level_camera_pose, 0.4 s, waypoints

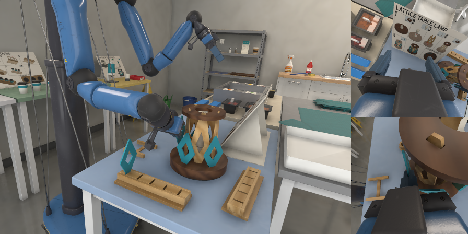R 25 293 709, 35 61 71, 90 0 -44, 3. L 222 35 1071, 64 76 -15, -23 0 -97, 94. Camera 409, 2 31 95, 100 -7 0
R506573427535561571590500456003 L556509518564576485477500403094

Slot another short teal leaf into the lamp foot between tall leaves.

R506576427536560571589500455000
